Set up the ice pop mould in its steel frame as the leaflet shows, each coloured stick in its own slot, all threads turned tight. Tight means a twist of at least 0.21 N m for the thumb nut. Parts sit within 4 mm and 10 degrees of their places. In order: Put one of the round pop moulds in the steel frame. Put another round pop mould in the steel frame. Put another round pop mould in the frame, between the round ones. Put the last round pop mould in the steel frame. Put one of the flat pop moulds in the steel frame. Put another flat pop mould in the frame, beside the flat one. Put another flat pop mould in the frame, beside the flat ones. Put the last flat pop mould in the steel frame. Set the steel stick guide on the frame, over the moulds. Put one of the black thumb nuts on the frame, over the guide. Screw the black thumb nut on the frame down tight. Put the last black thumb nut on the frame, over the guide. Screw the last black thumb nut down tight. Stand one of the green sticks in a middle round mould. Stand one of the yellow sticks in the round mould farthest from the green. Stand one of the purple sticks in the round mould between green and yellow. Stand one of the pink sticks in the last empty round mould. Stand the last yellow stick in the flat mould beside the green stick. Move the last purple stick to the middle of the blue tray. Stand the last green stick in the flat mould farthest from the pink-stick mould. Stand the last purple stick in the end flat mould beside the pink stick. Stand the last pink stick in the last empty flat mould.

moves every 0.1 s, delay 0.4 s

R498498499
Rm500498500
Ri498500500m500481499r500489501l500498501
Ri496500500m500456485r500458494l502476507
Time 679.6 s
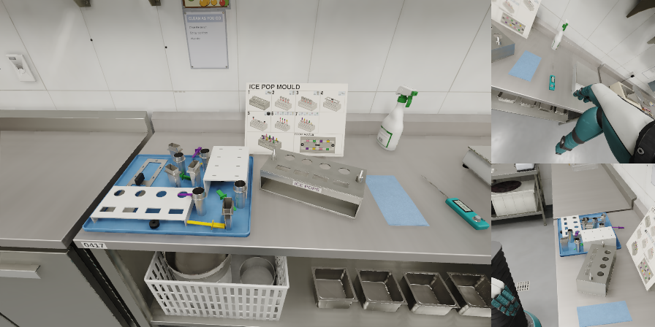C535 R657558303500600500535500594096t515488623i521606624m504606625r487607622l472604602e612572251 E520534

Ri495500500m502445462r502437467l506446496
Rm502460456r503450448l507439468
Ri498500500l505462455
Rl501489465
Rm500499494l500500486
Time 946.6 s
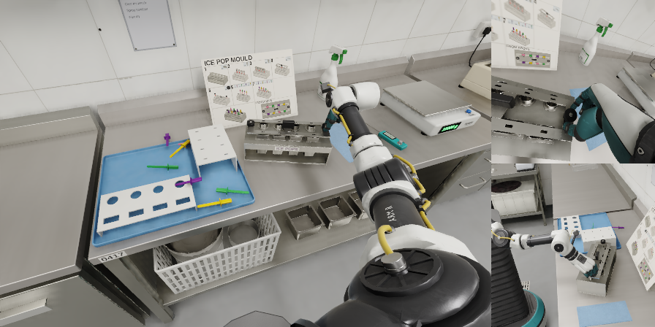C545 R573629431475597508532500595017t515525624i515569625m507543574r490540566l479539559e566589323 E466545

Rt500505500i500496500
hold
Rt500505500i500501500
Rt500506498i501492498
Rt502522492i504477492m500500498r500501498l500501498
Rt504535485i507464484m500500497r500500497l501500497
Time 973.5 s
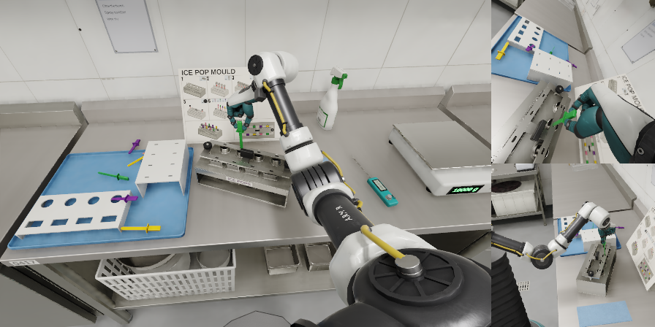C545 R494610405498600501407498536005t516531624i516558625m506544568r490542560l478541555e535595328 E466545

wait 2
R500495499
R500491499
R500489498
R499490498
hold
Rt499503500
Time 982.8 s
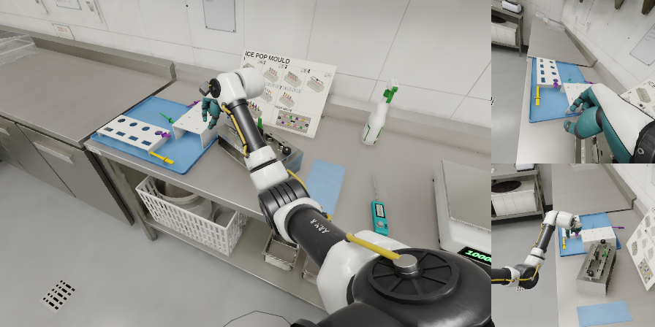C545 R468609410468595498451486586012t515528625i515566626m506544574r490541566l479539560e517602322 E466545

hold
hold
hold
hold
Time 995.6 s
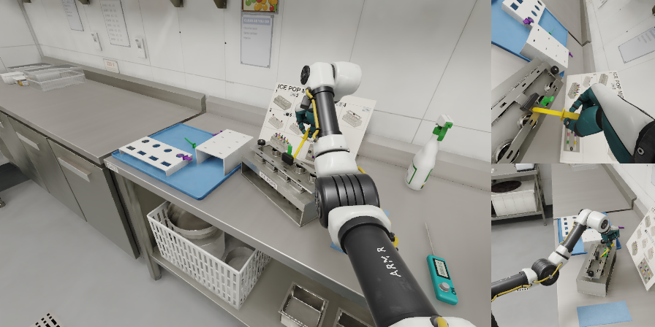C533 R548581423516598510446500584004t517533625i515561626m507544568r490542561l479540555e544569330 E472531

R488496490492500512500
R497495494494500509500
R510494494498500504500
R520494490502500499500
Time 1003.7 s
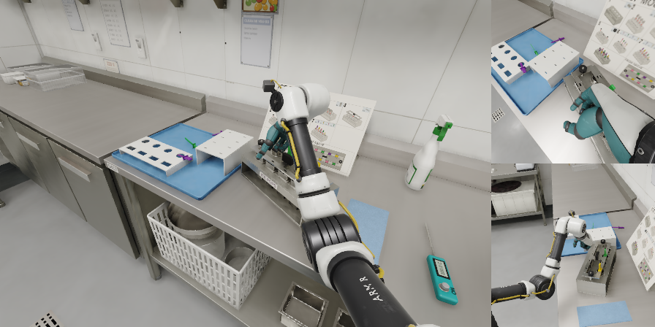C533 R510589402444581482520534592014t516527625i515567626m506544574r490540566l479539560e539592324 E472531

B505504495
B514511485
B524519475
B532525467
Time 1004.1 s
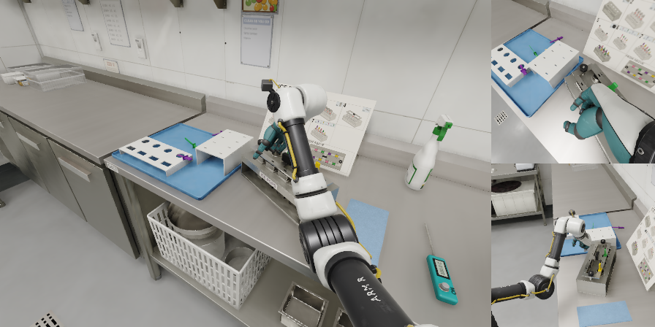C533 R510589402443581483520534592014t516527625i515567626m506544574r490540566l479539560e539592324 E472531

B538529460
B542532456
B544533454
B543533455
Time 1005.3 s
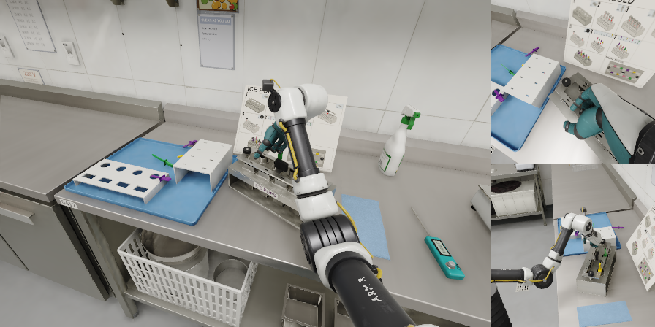C533 R511590402444581482520534592014t516527625i515567626m506544574r490540566l479539560e541592323 E472531

hold
hold
hold
hold
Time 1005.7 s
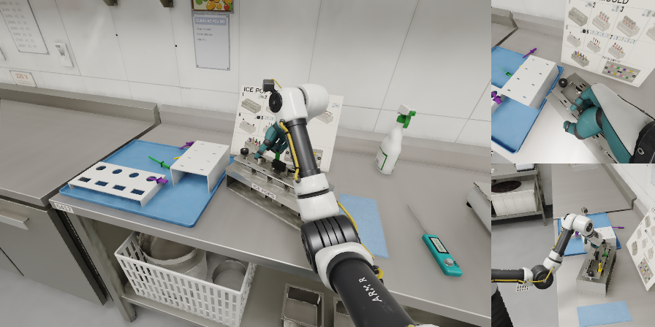C533 R510589402443580483520534592014t516527625i515567626m506544574r490540566l479539560e539592324 E472531

hold
hold
R498498499500501500500
R490498499496506503500
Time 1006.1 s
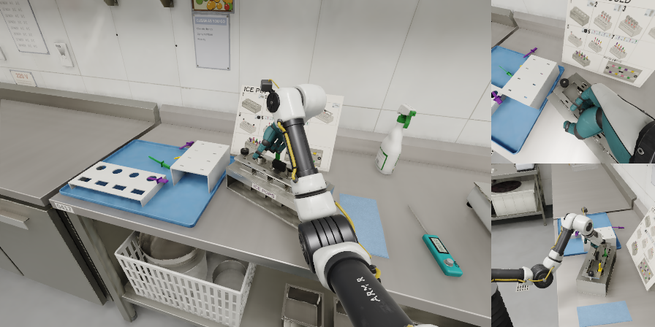C533 R510589402443581483520534592014t516527625i515567626m506544574r490540566l479539560e539592323 E472531

R480499499493511507500
R472499499490516509500
R467500499488519511500
R465499499487521511500
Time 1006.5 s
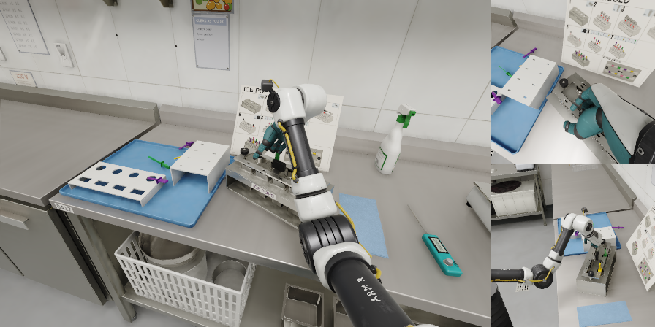C533 R509589402443580483521535591014t516527625i515567626m506544574r490540566l479539560e538592324 E472531

R466500499487521511500
R466499499487520512500
R465500499487521512500
R465500499486521512500
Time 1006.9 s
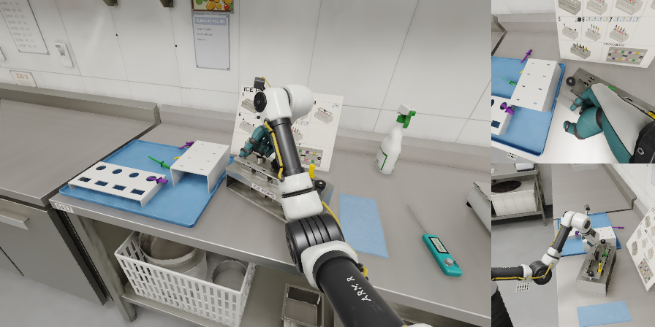C533 R497589403428569487535552578014t516527625i515567626m506544574r490540566l479539560e529591323 E472531

R465500498487520512500
R465499498487520512500
R464499498487521511500
R464500498487521511500
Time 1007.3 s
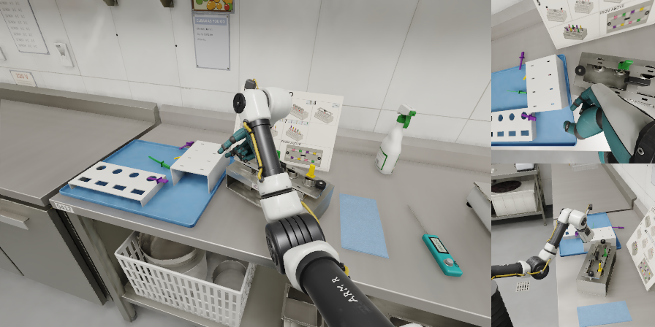C533 R482590403416554499545572553014t516527625i515567626m506544574r490540566l479539560e519590322 E472531

R463502498487521512500
R464508498487520512500
R466515498487520511500
R469530498489518510500
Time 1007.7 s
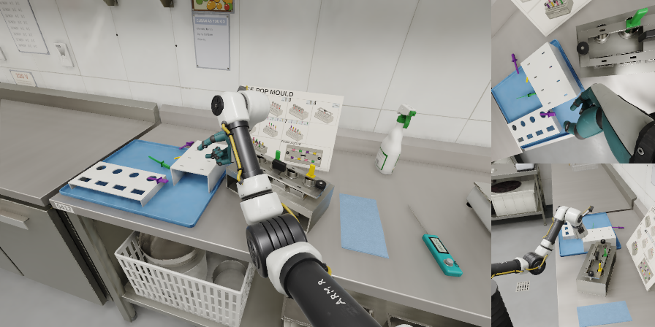C533 R467590404410540516543587524014t516527625i515567626m506544574r490540566l479539560e510589320 E472531

R473542498491515508500
R479550498492512507500
R482548498493511506500
R487539498495508505500
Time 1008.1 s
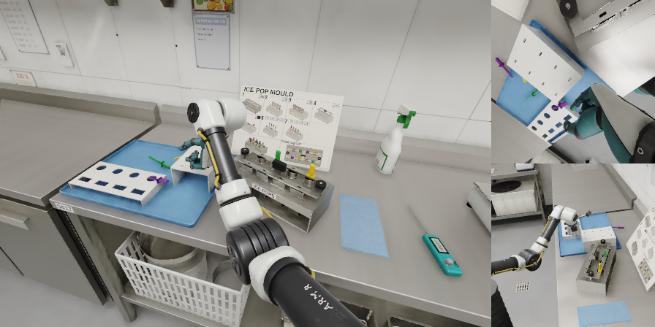C533 R454593405411531534533595499014t516527625i515567626m506544574r490540566l479539560e504590317 E472531

R490526498497505503500
R495513498499503501500
hold
hold
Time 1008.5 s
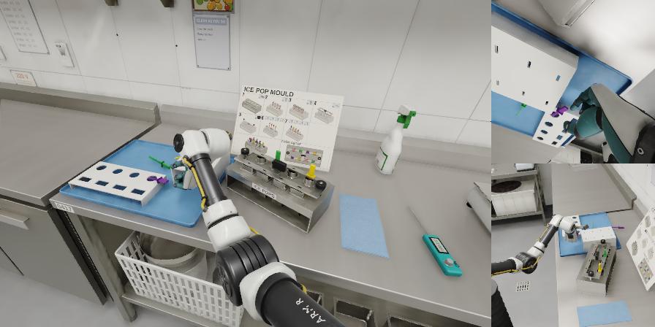C533 R444615405416527548519596481014t516527625i515567626m506544574r490540566l479539560e500597311 E472531

hold
R500498499
hold
hold
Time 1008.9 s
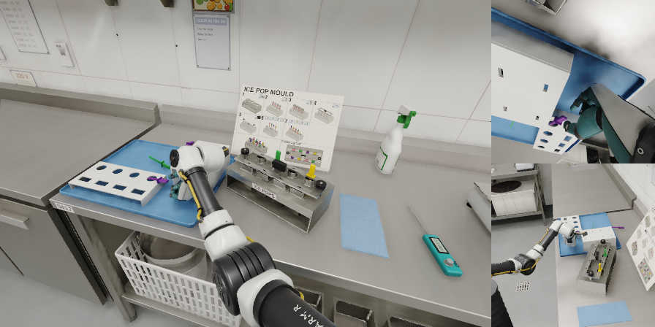C533 R442620405418526550517596479014t516527625i515567626m506544574r490540566l479539560e500598310 E472531

R493501503502499501500
R486504508503497501500
R482505510
R483503509
R486502506
R490500503
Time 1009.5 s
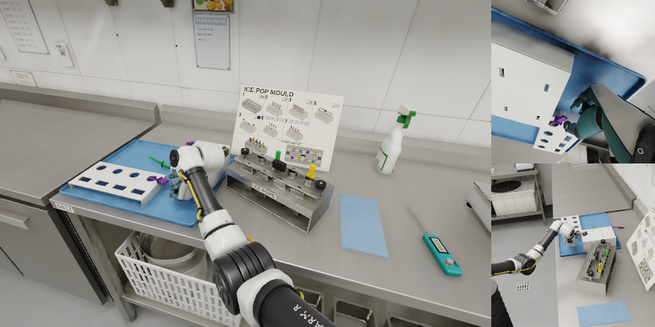C533 R440621407417524550516597480014t516527625i515567626m506544574r490540566l479539560e499595312 E472531

R495499501
hold
R500498498
Rt499507500i500494500
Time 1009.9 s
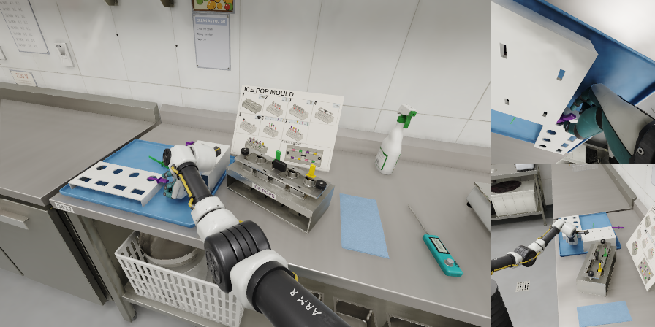C533 R434623411416524549517597481014t516527625i515567626m506544574r490540566l479539560e496584315 E472531

hold
Rt500507500i501494500
Rt500507500i501493500
Rt500506500i501494500
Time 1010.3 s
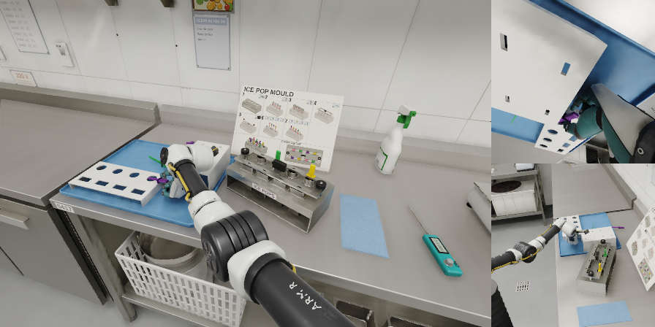C533 R433623411416524549517597481013t516527625i515567626m506544574r490540566l479539560e495583315 E472531

Rt500506499i501493499
Rt500503499
Rt501508498i501494498r500500499l500500499
Rt501512496i501490496m500500497r500500497l500500498
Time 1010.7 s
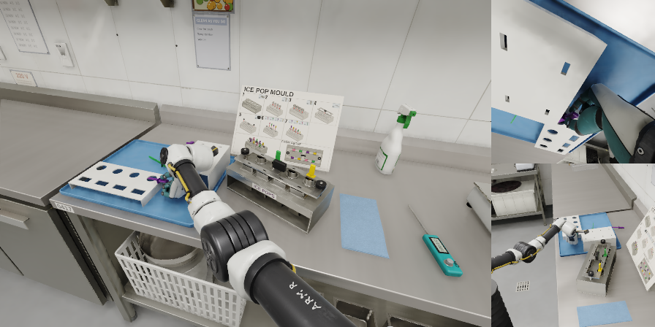C533 R433623411416524549517597481000t515536625i516558626m506544574r490540566l479539560e495583315 E472531

Rt501516495i501488496l501500497
Rt501515495i502488496m500500497r500500497
R501498497t501514495m500500497r500500497l501500497
R505497495t501512496i502489496m500500497
R509495493t501511496i501490496m500500497r500500497l500500498
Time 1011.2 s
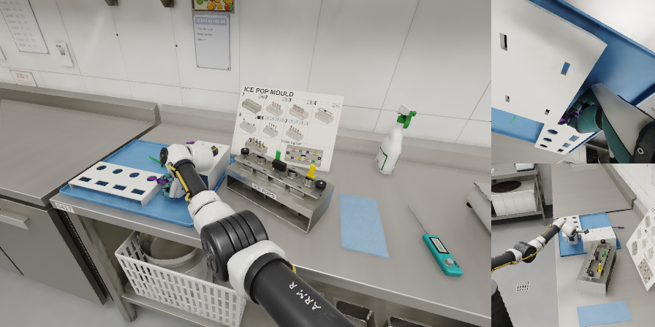C533 R433623411416524549517597481000t515538625i516556626m506544573r490540564l479539558e495583315 E472531

R511493492m500500497r500500497l500500498
R511492492t502510497i502491497m500500497l500500498
R510492492m500500497r499501498l500501498
R509491492m500500497
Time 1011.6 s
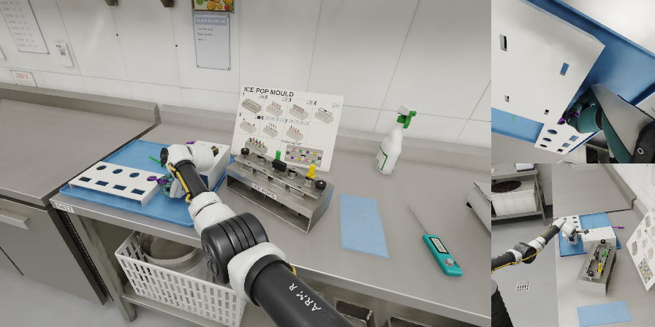C533 R434623411416524549517597481000t515538625i516556626m506544569r491540561l480539555e496588314 E472531

R506488494i501491497l500501499
R503482497
R502474497t501509497r500502499l500501499
R503465497501499500500l500501500
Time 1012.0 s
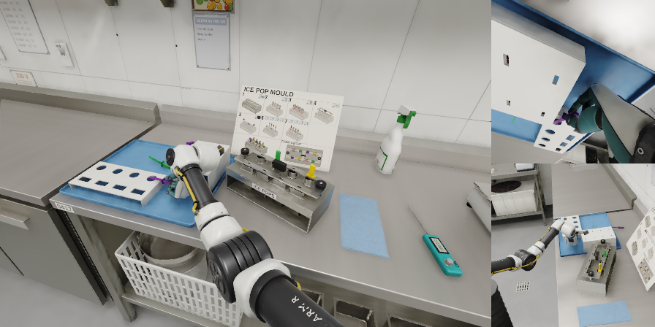C533 R439620408416524549517597481000t515538625i517557626m506544565r490540558l479540553e499595312 E472531

R507456498501497498500
R511448499501496496500t502509497
R514444499501495494500
R515442499502494493500
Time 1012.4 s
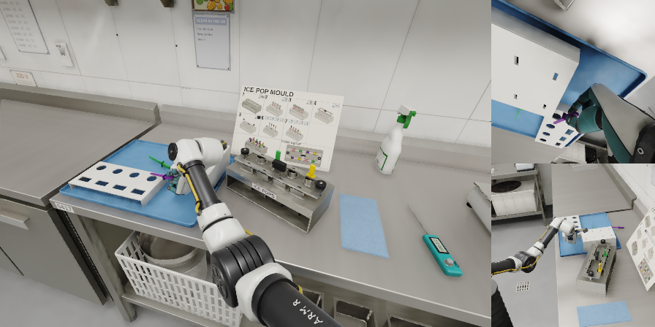C533 R441612407416524549517597481000t515538625i517557626m506544564r490541557l478541552e499594312 E472531

R515441499502494493500
R516441499501494493500
R517441499501494493500
R519442499502493492500
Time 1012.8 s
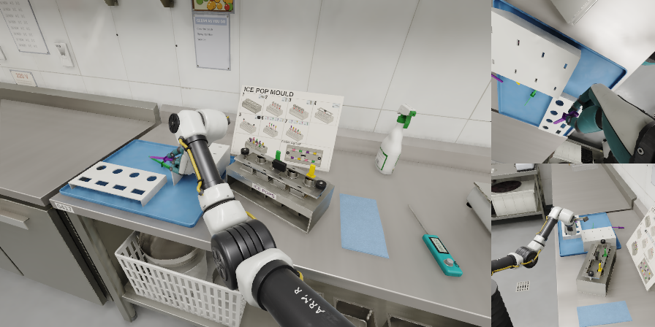C533 R446592406415528544524596484000t515538625i517557626m506544564r490542557l478541552e499583318 E472531

R528453499503490488500
R539463500504486483500
R547478501504483480500
R549489500504482479500
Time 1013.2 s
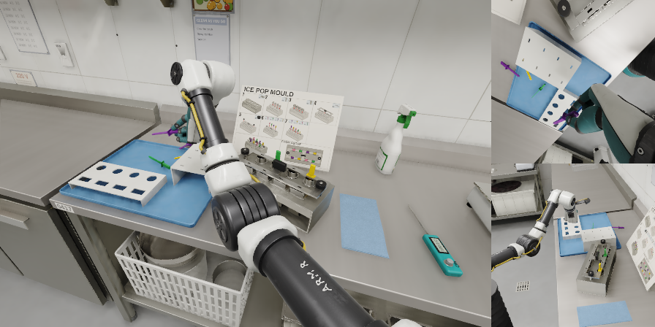C533 R453568406414536537535593489000t515538625i517557626m506544564r490542557l478541552e500564323 E472531

R549495500504482479500
R548496500505482479500
R548497499505482478500
R548497499505482478500
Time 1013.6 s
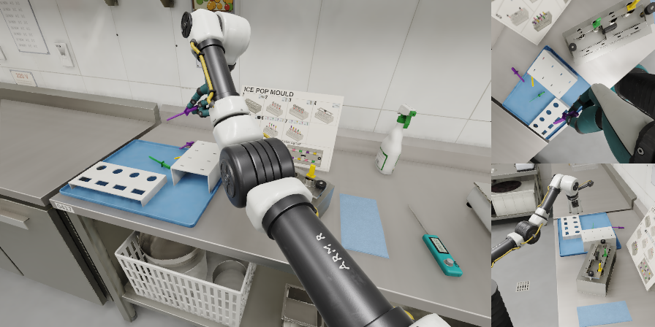C533 R470556407420555522557582503000t515538625i517557626m506544564r490542557l478541552e505547325 E472531

R547496499505482478500
R548497499505481478500
R548498499505481478500
R548501499505482478500
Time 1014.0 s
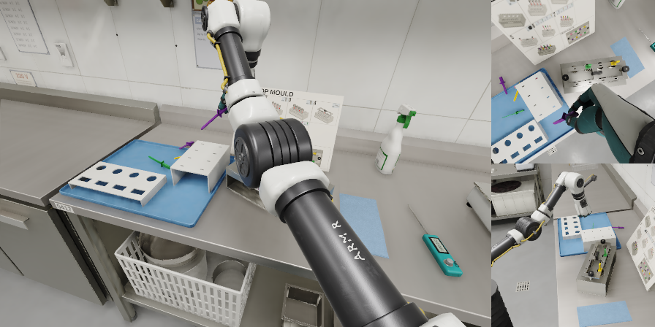C533 R491556407436577506575560526000t515538625i517557626m506544564r490542557l478541552e510543326 E472531

R545510498505482479500
R544520498504483480500
R540532498504484482500
R534537498503486484500
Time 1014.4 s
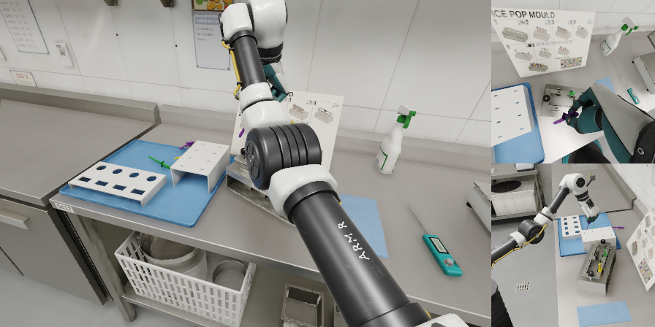C533 R510556407459591499580537547000t515538625i517557626m506544564r490542557l478541552e513547328 E472531

R526534497502490488500
R517524498502493492500
R508511498
R502503498501499498500
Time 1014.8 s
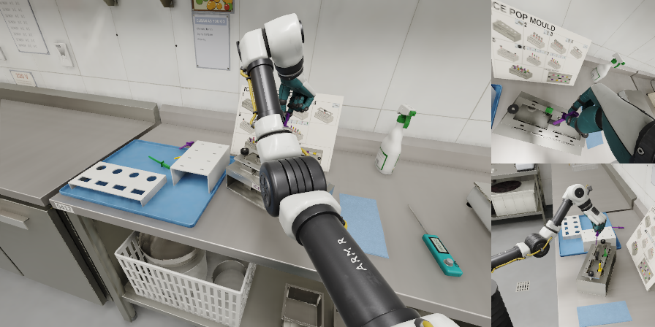C533 R532566406490599498571509570000t515538625i517557626m506544564r490542557l478541552e522571329 E472531

hold
hold
hold
hold
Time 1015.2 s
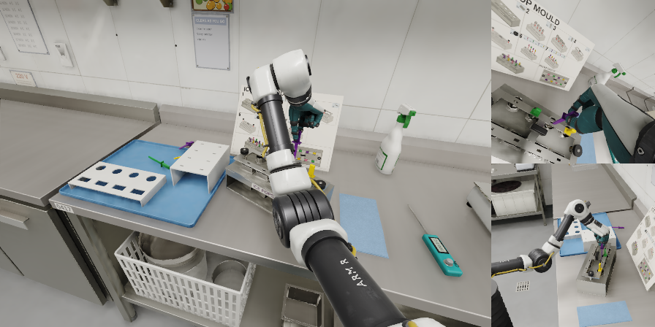C533 R538576406500600500565500576000t515538625i517557626m506544564r490542557l478541552e526580327 E472531

hold
R499501499500502500500
R498504500500503500500
R498506500500503500500t503509498m500500501
R498506500501503499500
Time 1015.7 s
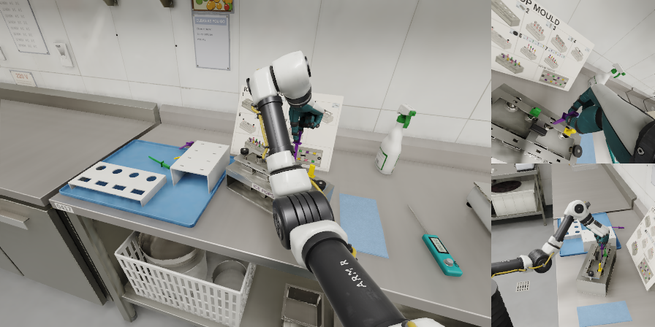C533 R538576406500600500565500576000t515538625i517557626m506544564r490542557l478541552e526580327 E472531

R498505500
R499505499
R500505498500501500500
R500505498
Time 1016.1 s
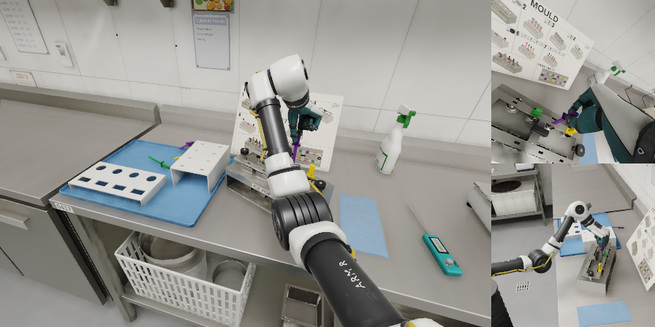C533 R538579407501600500568499573000t516538625i517557626m506544564r490542557l478541552e525581327 E472531

hold
hold
hold
Rt500509497
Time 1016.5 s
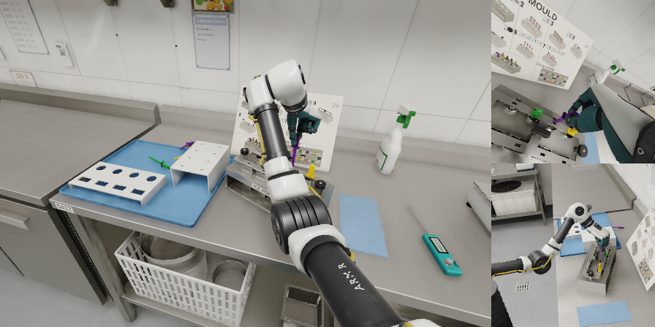C533 R538580407501600501569498572000t517538625i516556626m506544565r490542557l478541552e525582327 E472531

hold
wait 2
R499496498
R499492498
R499490498
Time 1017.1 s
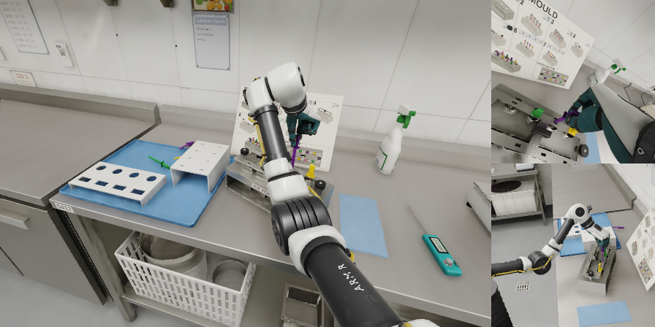C533 R538581407501600501569499572000t517538625i516556626m506544565r490542557l478541552e525583327 E472531

R500490498
R500493498
hold
hold
Rt499509497
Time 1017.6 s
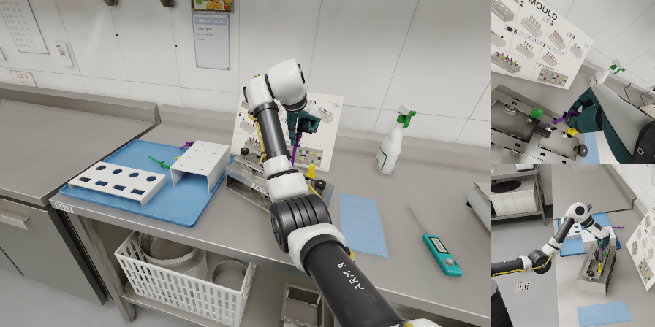C533 R538579407501600501569499572000t517538625i516556626m506544565r490542557l478541552e524581327 E472531

hold
hold
hold
R501502497
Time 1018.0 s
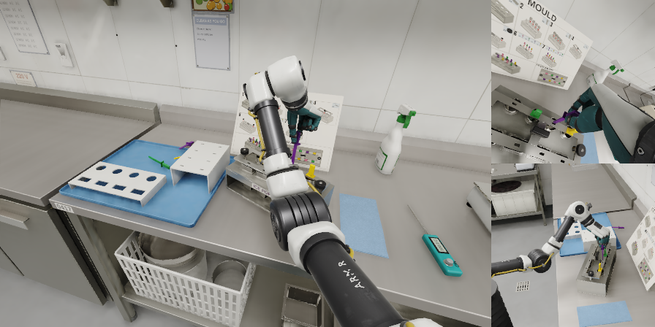C533 R538578407501600501569499572000t516538625i516556626m506544565r490542557l478541552e524580327 E472531

R503506496
R503507497
R501505498
R499505498
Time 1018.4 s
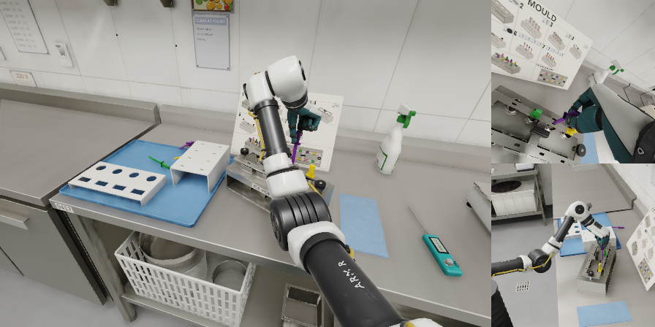C533 R538579407501600501569499572000t516538625i516556626m506544565r490542557l478541552e525581327 E472531

R499504498
R499502498
hold
hold
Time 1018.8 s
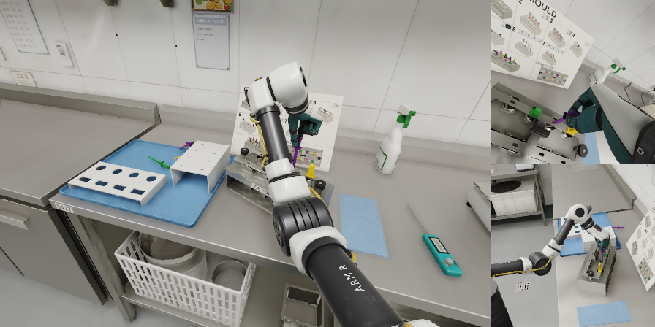C533 R539582407501600501569499572000t516538625i516556626m506544565r490542557l478541552e526584326 E472531

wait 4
R500506498
R499515498501501500500
R499521498
R499522498501501501500
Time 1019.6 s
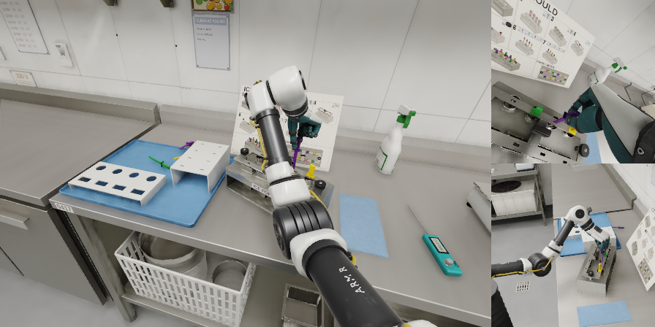C533 R539583407501600501569499572000t516538625i516556626m506544565r490542557l478541552e526585326 E472531

R499522498501502501500
R499520498
R498515498
R499511498t500507498i501493498
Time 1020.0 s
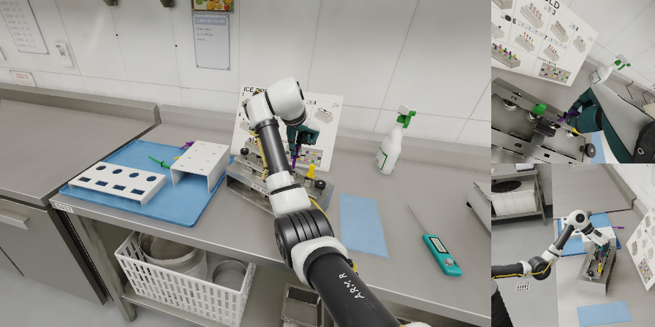C533 R539591406501600502570498571000t516538625i516556626m506544565r490542557l478541552e528591324 E472531

R499505498500501500500t500502499i500498499
Rt500499500i500501500
Rt500497500i500503500
Rt500495500i500505500
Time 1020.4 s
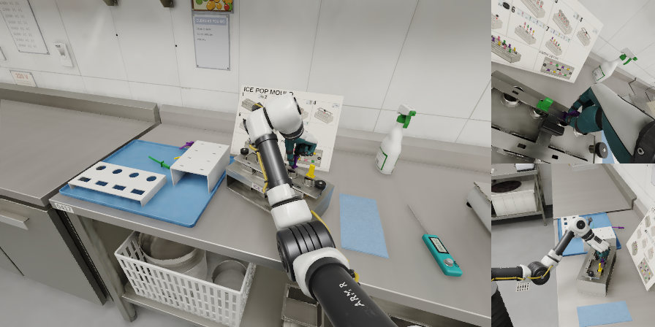C533 R538599406500600502571498570000t516538625i516557626m506544565r490542557l478541552e529595321 E472531

Rt500491499i499508499m500499503r500498503l500500502
Rt500494500i499505500m500499505r500498506l500500503
Rt500496500i499502500m500500504l500499504
Rt500497500m500500502l500500503
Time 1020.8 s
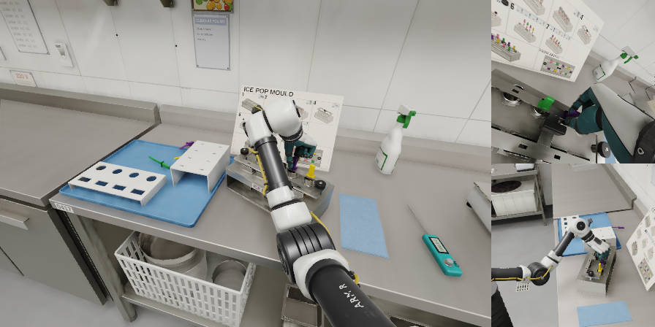C533 R538600406500600502572498570002t515535625i516560626m506544565r490542557l478541552e528596321 E472531

Rm500500502r500500502l501498503
Rm500500502r500500502l501499503
Rm500500502r500500502l501499503
Rm500500502r500500502
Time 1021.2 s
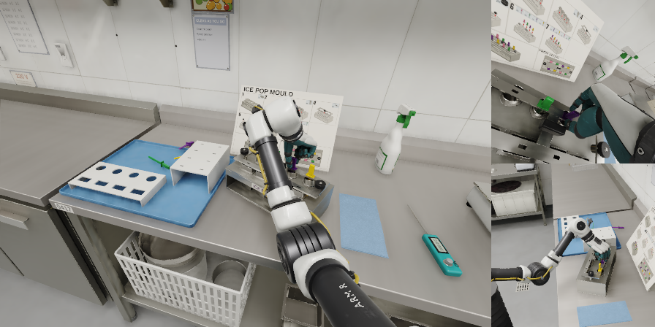C533 R538599406500600502572499570009t515531624i515565626m506544569r490540563l478541556e528595321 E472531

R499497499t501497501m500500502
R499489499m500500502
R499478498m500500502
R498465497
R495458495501498500500t500501500
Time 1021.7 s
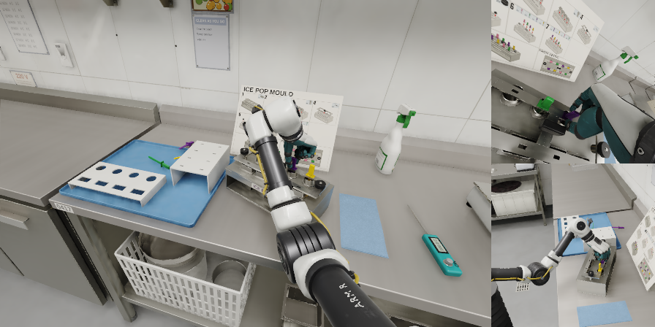C533 R538600406500600502572499570009t514531624i515564626m506543572r490540565l479539560e528595321 E472531

R480465487501494499500
R463477478502489499500t500502500
R452490472502486499500
R449496470502485500500
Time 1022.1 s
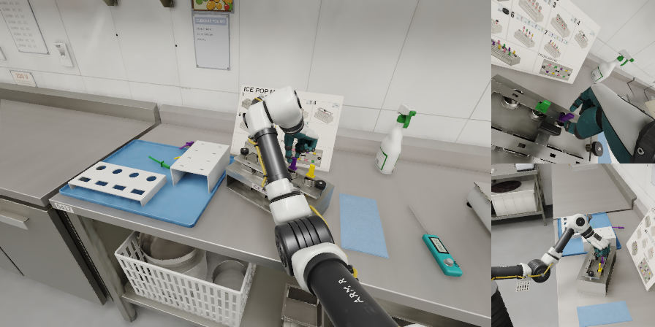C533 R538590406500600502572498570011t515528625i515564626m506543574r490540566l479539560e526589324 E472531

R449500470502486500500
R452505471502486500500
R461520477501488500500
R472533484500492500500
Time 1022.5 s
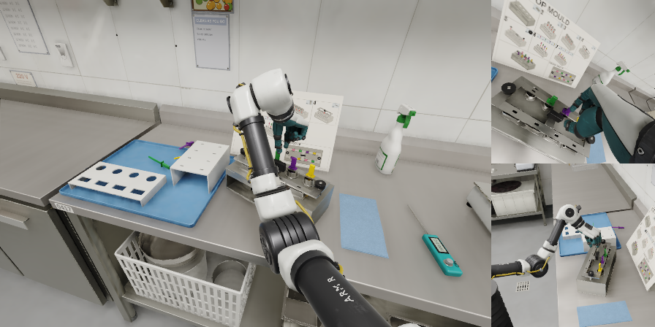C533 R522582398501600505559495580009t515530625i515564626m506543574r490540566l479539560e515593320 E472531

R486535491500496500500
R495528496
R499515498
hold
